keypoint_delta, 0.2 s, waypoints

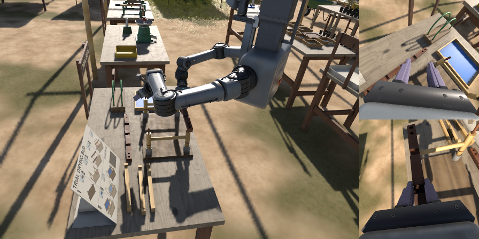R 79 859 1359, 11 72 -69, -99 0 -16, 30. L -198 789 1334, -53 71 46, 60 -7 80, 42. Base. Camera 1079, 4 58 82, 100 -6 0

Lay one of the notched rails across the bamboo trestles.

R500506500471501495530501505 L500500500 B500500500
